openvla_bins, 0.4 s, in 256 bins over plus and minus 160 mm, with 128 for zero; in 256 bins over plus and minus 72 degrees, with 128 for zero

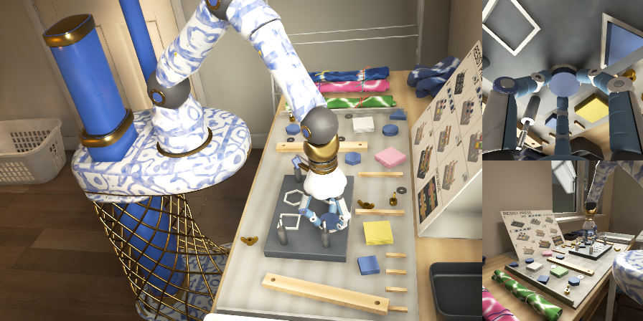R 198 131 1099, 18 80 58, 98 -20 -2, 38, tips 0 -25 146, 25 15 146, -24 14 146. Base. Camera 830, -18 -79 -58

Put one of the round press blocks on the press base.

128 129 129 128 128 128 79 128 119 130 138 134 131 118 134 131 128 128 128
